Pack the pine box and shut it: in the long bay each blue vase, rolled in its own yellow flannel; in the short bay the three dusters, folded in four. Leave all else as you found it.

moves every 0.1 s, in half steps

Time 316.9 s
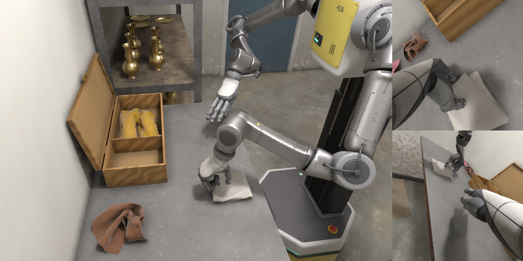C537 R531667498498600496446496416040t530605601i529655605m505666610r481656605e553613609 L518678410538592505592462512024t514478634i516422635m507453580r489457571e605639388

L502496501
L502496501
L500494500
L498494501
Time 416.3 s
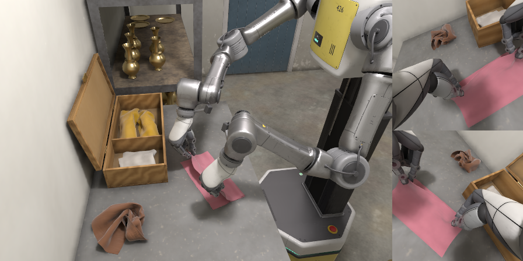C537 R494669438536593508428534439000t518545635i517560636m507548568r489547560e537604528 L515669398524593526586467539000t517456636i517441636m507451567r489453560e607646398

Rt503524490 Lt503474490
Rt503524490 L502496501499500502500t503474490
R501498502t503524490 L502498501t503474489
R498502499501500498500t503524490 L500504500500500500500t503474489
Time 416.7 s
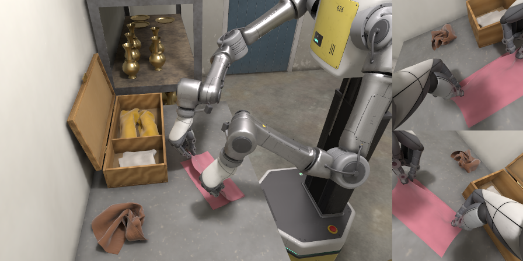C537 R494669438536593508428533439000t518545635i517560636m507548568r489547560e537604528 L515669398524594526586467539000t517455636i517441636m507451567r489453560e608646398

R496508499t503524490 L496510499501500496500t503474489
R493518496503500497500t503524490 L490518497502500494500t503474489
R489528497506500495500t503524490e513476443 L489526495502500494500t503474489
R491532495504500495500t503524490e513472443 L489530495501500496500t503474489
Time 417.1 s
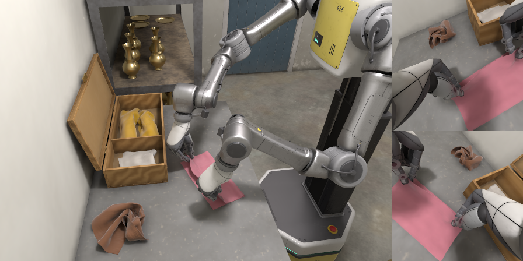C537 R492674437539591510429537440000t518545635i517560636m507548568r489547560e538602521 L514673397527592527585464539000t517456636i517441636m507451567r489453560e605645398

R492528500t503524490e514480452 L493530496501500498500t503474490
R498520501t503524490e514492462 L496522499t503474490
R496518505t503524490e514492467 L498516501500500500500t503474490
Rt503524490 Lt503474489
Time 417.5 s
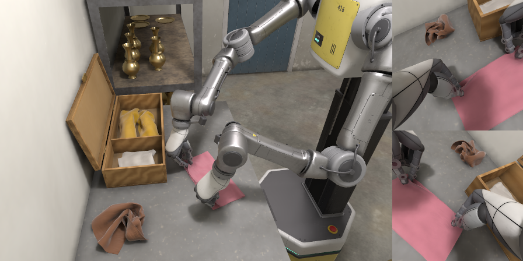C537 R491679436539591511429537440000t518545635i517560636m507548568r489547560e540599515 L512679397529592528584462538000t517455636i517441636m507451567r489453560e605645398

Rt503524490 Lt503474489
Rt503524490 Lt503474489
Rt503524490 Lt503474489
R503498503500500500500t503524490 Lt503474489
Rt503524490 Lt503474490
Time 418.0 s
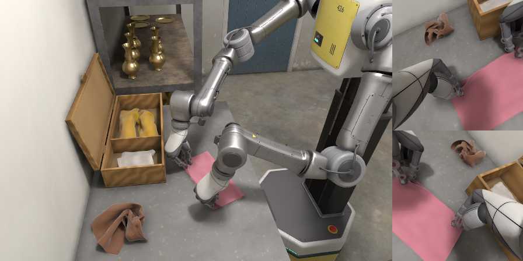C537 R490679436539591511429537440000t518545635i517560636m507548568r489547560e540599514 L512679397528592528584462538000t517456636i517441636m507451567r489453560e605645398

Rt503524490 Lt503474490
Rt503524490 Lt503474490
Rt503524490 Lt503474489
Rt502517493i503483493m500500502r500499501 Lt502482492i503517493m500500502r500501502
Rt499499498i501500498m500500504r500498504 Lt499500497i500500498m500503504r500503506
Rt497483499i499514500m500500507r500496507 Lt497516499i498483500m500501510r500501507
Rt497480499i499517500m500499509r500498509 Lt497519499i499481500m499501510r500503508
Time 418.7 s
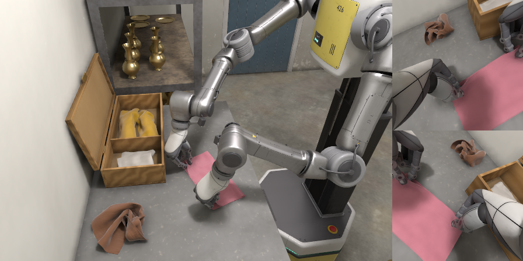C537 R490679436539591511429537440000t517542634i518561634m507548572r489544564e541599514 L512679397528592528584462538000t517458634i517439635m507454572r489455565e605645398

Rt497481500i498519501m500499507r500499507 Lt497519500i499483500r500501506
Rt499492500i498518501m500499504r500500505 Lt499509500i499485501
Ri498516501m500500502r500500502 Lt500502500i499487501m500500502
Ri498515501
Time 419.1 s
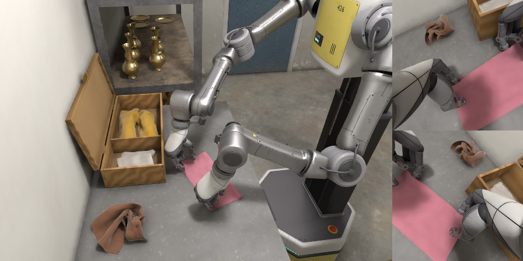C537 R490679436539591511429537440019t514525634i517572634m507547579r489543572e540598514 L512678397528592528584463539019t514476634i517428634m506453579r489456571e605645398

Ri498515501 L500504500i498488501
Ri498515502
R503504505 Li498488501
R503504505501500498500 L500502500i498488502
R502504507i498514502e501492490 Li498488502
